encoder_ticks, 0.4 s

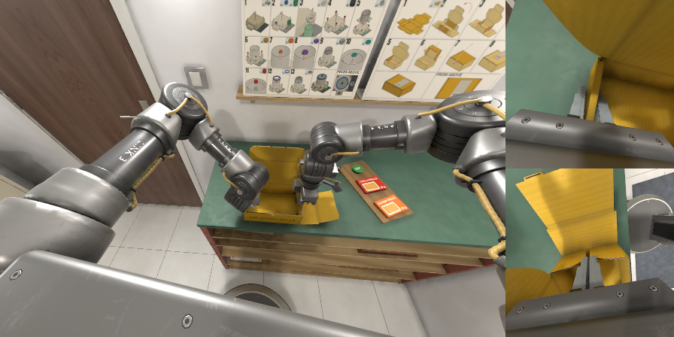R joints 96 13 -115 104 -66 0 85, 487 -103 67, 1 0 -100, -100 -9 -1, 2. L joints 92 2 -127 117 -73 -41 34, 487 109 24, 50 6 -86, 11 -99 0, 16. Torso joints 792. Base. Camera 137 14 627, 64 12 -76, 19 -98 0
3146,2191,745,3230,1296,2047,3012,2,3094,2072,603,3375,1223,1587,2432,16,792,0,0,2048

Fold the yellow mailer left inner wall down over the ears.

3147,2191,747,3231,1295,2047,3013,7,3097,2062,597,3381,1205,1572,2460,20,791,0,0,2048
